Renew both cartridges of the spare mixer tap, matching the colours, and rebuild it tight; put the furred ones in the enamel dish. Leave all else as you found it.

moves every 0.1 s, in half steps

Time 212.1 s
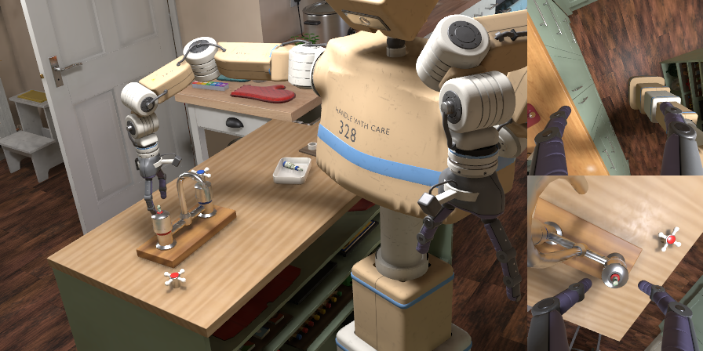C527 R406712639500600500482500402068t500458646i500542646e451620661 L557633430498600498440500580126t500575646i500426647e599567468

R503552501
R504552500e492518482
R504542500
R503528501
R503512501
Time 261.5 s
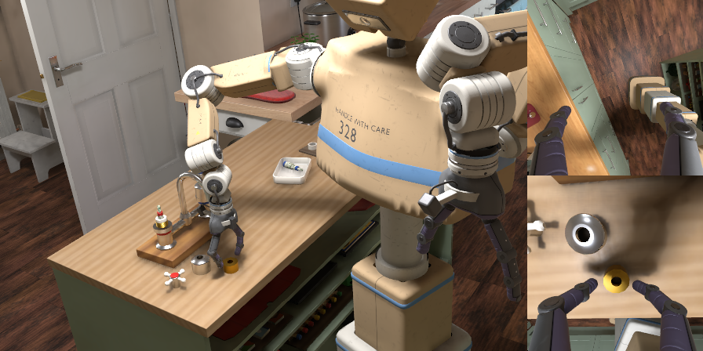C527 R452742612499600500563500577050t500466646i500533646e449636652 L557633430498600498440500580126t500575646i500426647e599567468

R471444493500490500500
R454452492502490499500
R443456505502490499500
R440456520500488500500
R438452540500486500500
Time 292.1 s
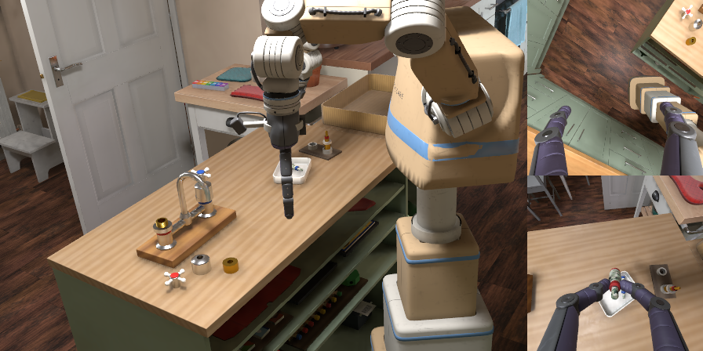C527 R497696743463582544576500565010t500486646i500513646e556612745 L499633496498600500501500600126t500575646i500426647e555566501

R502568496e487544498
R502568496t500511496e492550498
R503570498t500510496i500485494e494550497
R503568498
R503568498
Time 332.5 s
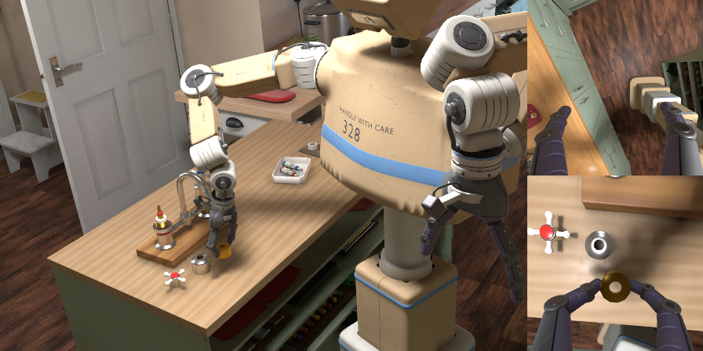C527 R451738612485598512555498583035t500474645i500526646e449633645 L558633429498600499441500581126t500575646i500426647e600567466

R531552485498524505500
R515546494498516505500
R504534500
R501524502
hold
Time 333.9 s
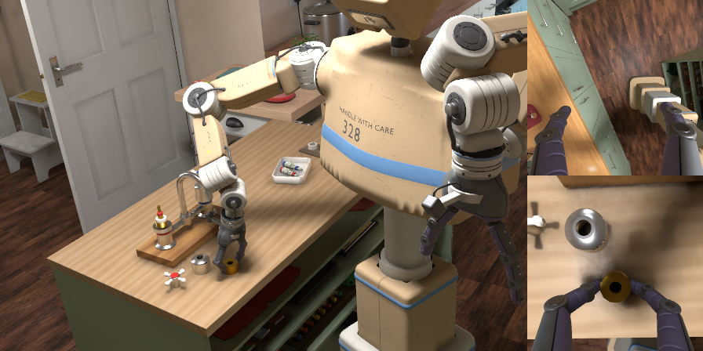C527 R453749611484598513563500577035t500474645i500526646e450643639 L558633429498600499441500581126t500575646i500426647e600567466

hold
hold
R501498502t500514496i500479494
Rt500501500i500499500
Rt500498500i500502500
Rt500496500i500504500
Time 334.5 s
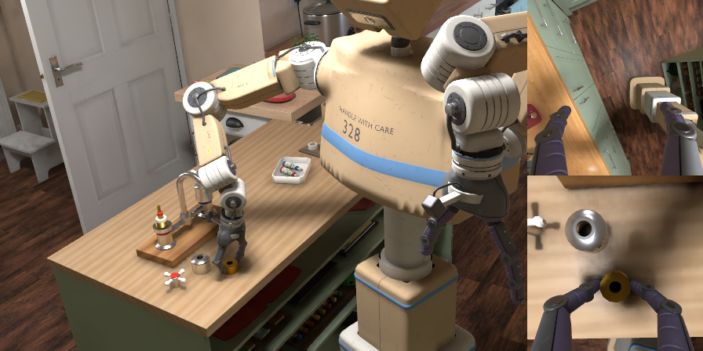C527 R453749611484598513563500577039t500472646i500528646e450642639 L558633429498600499441500581126t500575646i500426647e600567466

Rt500491500i500509500
Rt500491500i500509500
Rt500494500i500506500
hold
R503490501
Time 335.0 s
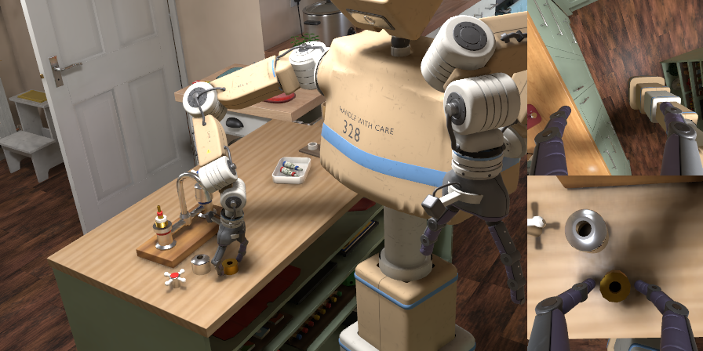C527 R453749611484598513563500577057t500463645i500536646e450642639 L558633429498600499441500581126t500575646i500426647e600567466

R503476501e495482498
R501464502494502494500
R499458503487502485500
R499460503483500478500
R499468503483498478500
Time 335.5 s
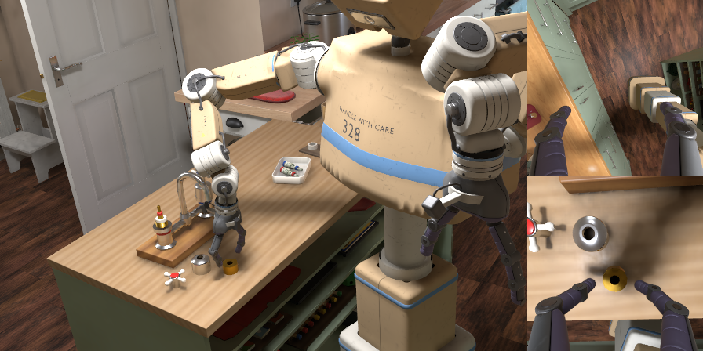C527 R453740611493600506564500577057t500463645i500536646e450635648 L558633429498600499441500581126t500575646i500426647e600566466

R499480503487500485500
hold
hold
hold
hold
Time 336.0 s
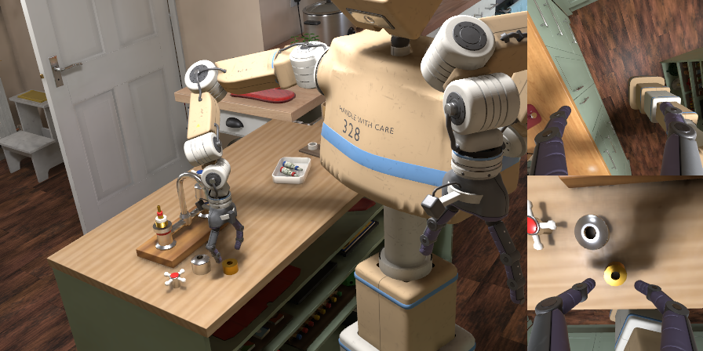C527 R453738611500600500564500577057t500463645i500536646e451633653 L558633429498600499441500581126t500575646i500426647e600566466

hold
hold
R504500502
hold
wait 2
R501506502
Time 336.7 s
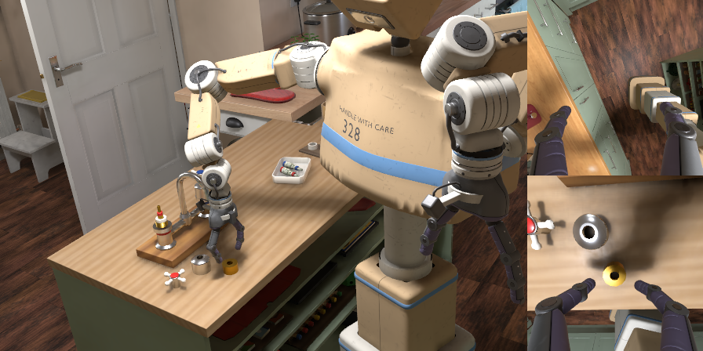C527 R453739611500600500564500577057t500463645i500536646e451633653 L558633429498600499441500581126t500575646i500426647e600566466

R501516502
R503528501
R503536501
R501532502
R501522502
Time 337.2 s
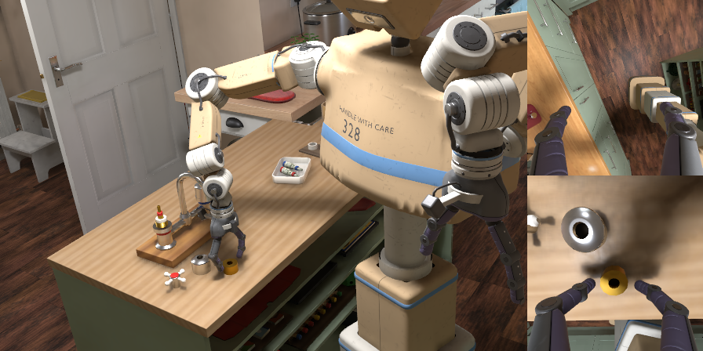C527 R453746611500600500564500577057t500463645i500536646e451638650 L558633429498600499441500581126t500575646i500426647e600566466

hold
hold
R503498501
hold
Rt500505500i500495500
hold
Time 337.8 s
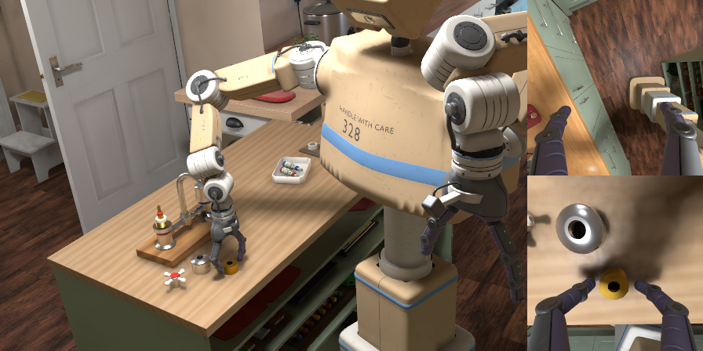C527 R453748611500600500564500577055t500464645i500536646e451639650 L558633429498600499441500581126t500575646i500426647e600566466

Ri500495500
Rt500504500i500495500
Rt500504500i500495500
Rt500504500i500495500
Rt500499500i500495500
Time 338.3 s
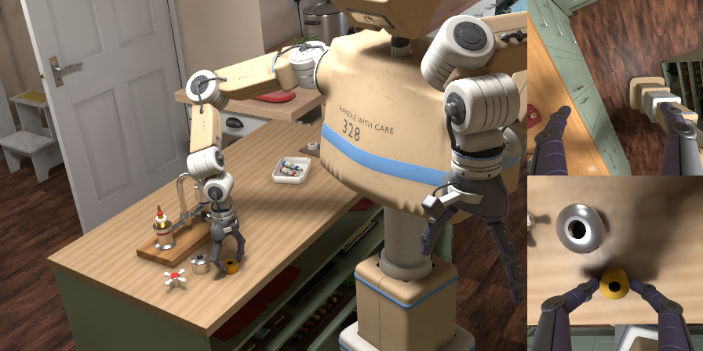C527 R453748611500600500564500577041t500471646i500528646e451639650 L558633429498600499441500581126t500575646i500426647e600566466

Ri500495500
Rt500505499i500493498
Rt500517496i500479493
Rt500526492i500467485
Rt500527490i500463482
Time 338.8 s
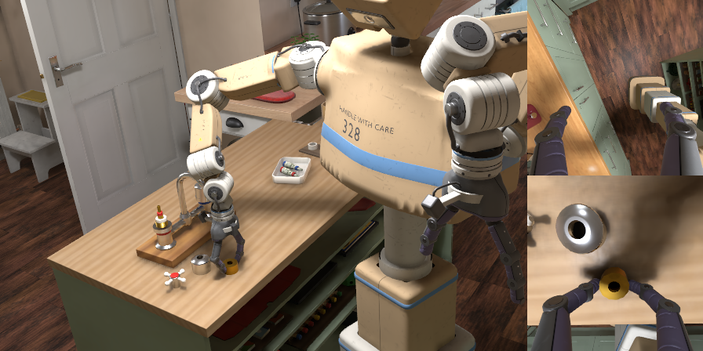C527 R453748611500600500564500577035t500473645i500525646e451639650 L558633429498600499441500581126t500575646i500426647e600566466

R501494502t500527489i500461481
R501484502t500527490
R502470499500498500500t500526490
R502454499500494500500
R501440502500486500500
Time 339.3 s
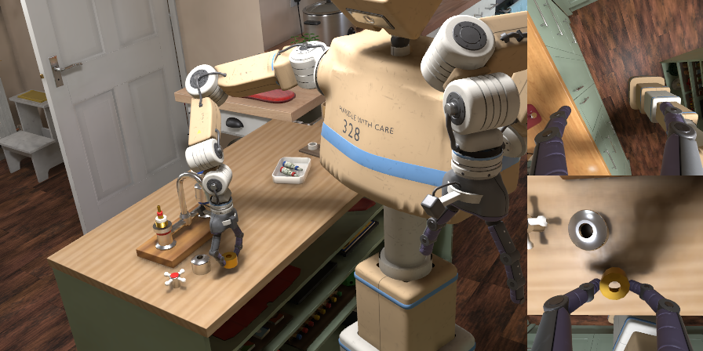C527 R453741611500600500561500579035t500473645i500525646e451636652 L558633429498600499441500581126t500575646i500426647e600566466

R494420506500476500500
R485404511500466500500
R468404520500460500500e508444535
R450414533502458499500
R434436542502460499500
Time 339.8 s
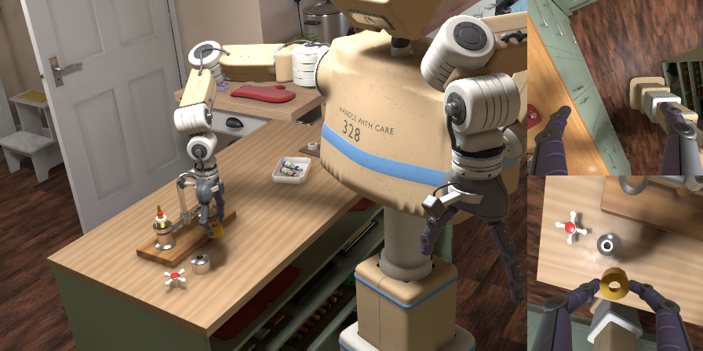C527 R444719616500600500532500595035t500473645i500525646e454623661 L558633429498600499441500581126t500575646i500426647e600567466

R421452547502462499500
R414462551500464500500
R413466554500464500500
R415468553501464502500
R414466551501464502500
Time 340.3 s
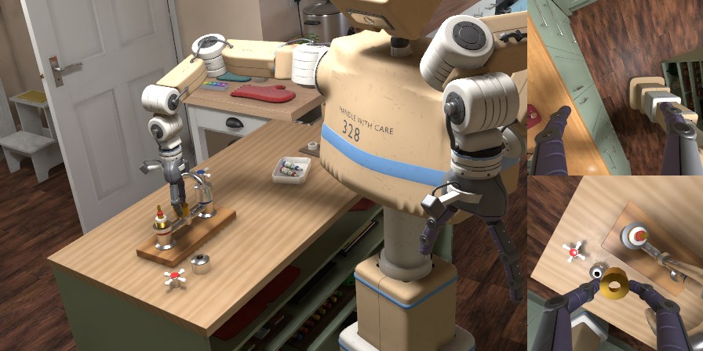C527 R421710630501600499500501600035t500473645i500525646e456619665 L557633429498600498441500581126t500575646i500426647e600567466

R419468548501466502500
R426470544501468502500
R447478532501476502500
R466484521502486503500
R485490511502494503500
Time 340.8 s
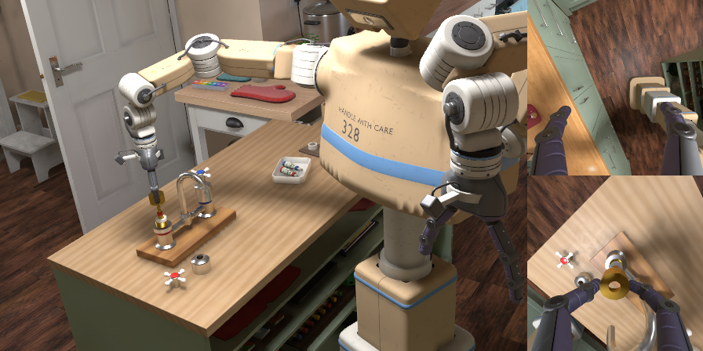C527 R406705639500600499479501598035t500473645i500525646e453617659 L557633429498600498441500581126t500575646i500426647e600567466

R498494504501498502500
hold
R504496500
R504498500
R507508501
R507520501
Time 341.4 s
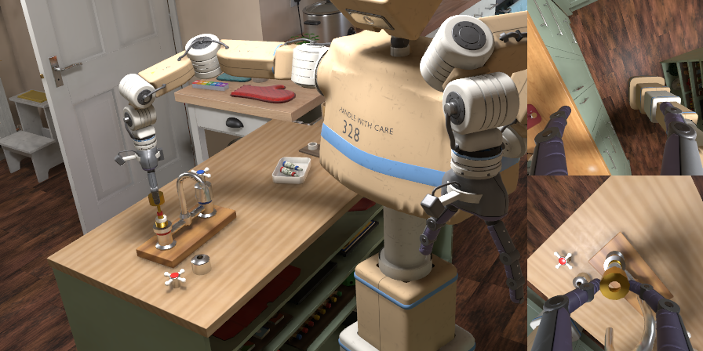C527 R406706639500600500478500598035t500473645i500525646e452617659 L557633429498600498441500581126t500575646i500426647e600567466

R507534501
R504544500e494512485
R503544501e493516483
R503532501
R504520502
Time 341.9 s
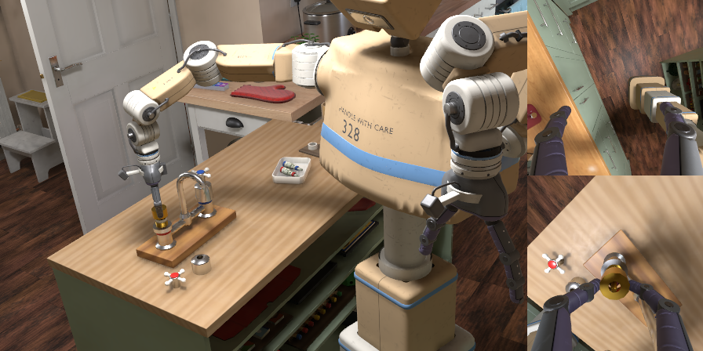C527 R406717639500600500479500598035t500473645i500525646e451621657 L557633429498600499441500581126t500575646i500426647e600566466

R503508501
R501500497
R502496496
R505496497
R506496499
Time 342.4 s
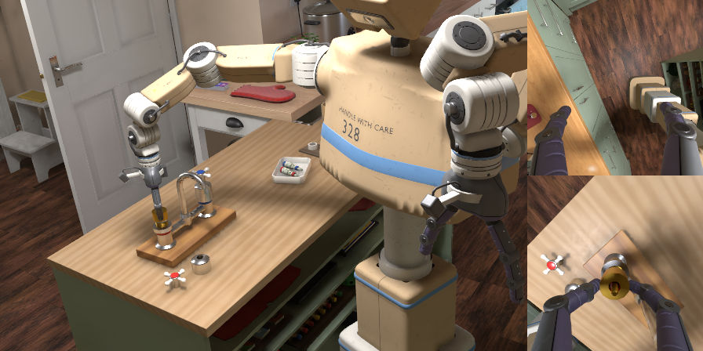C527 R406718639500600500478500598035t500473645i500525646e451622656 L557633429498600498441500581126t500575646i500426647e600566466

R507498501
R506498503
R505498504
R502498503
R501502502
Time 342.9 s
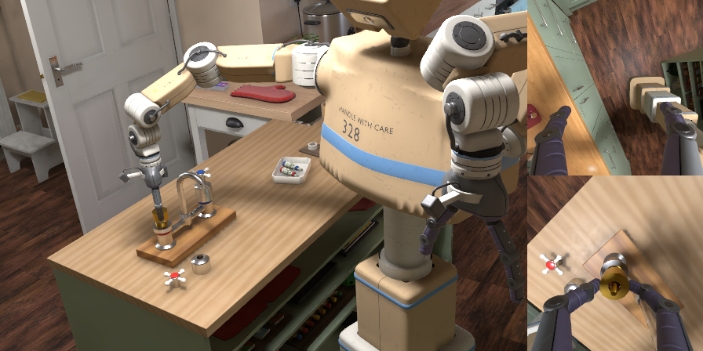C527 R406719639500600500478500598035t500473645i500524646e451622657 L558633429498600498441500581126t500575646i500426647e600566466

R500506500
R502510499
R502512499
R502506499
hold
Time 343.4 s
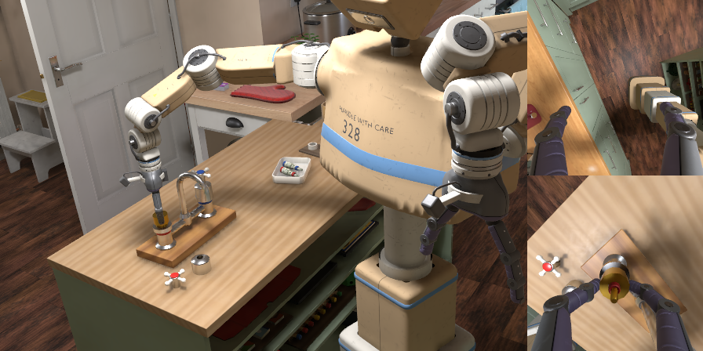C527 R406721639500600500478500598035t500473645i500524646e451624655 L558633429498600499441500581126t500575646i500426647e600566466

hold
hold
R502498499500528500500t500536482i500451470
R502498499500558500500t500538481i500449467
R501498502500584500500t500538480i500448466
R501498502500600500500
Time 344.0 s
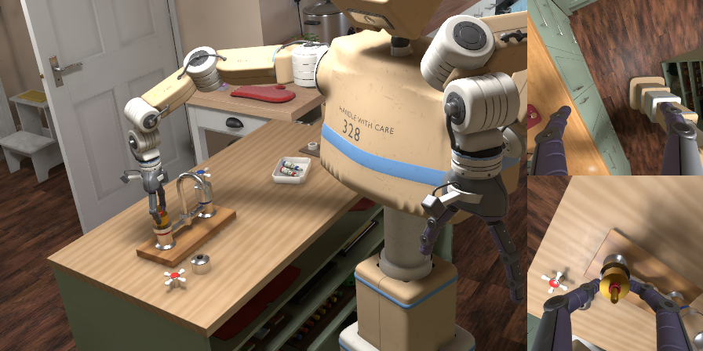C527 R406721639500600500515500599034t500474645i500524646e451625655 L558633429498600498441500581126t500575646i500426647e600567466

R501498502500610500500
R501498502500614500500
R501498502501614502500
R501498502501612502500
R501498502500610500500
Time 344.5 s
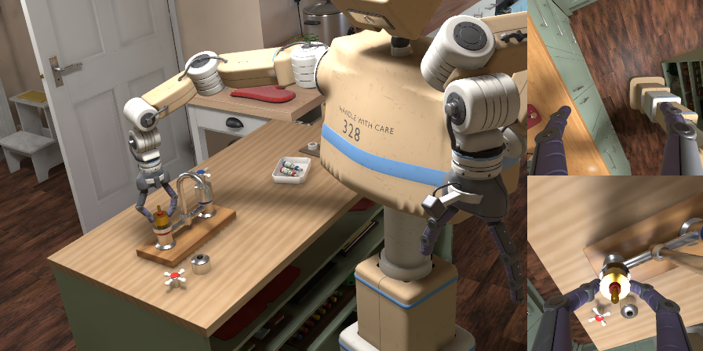C527 R406722639500600500592500540034t500474645i500525646e452628656 L558633429498600499441500581126t500575646i500426647e600566466

R501498502500612500500
R502498503500610500500
R502498503500612500500
R502498503500612500500
R502498503501614502500
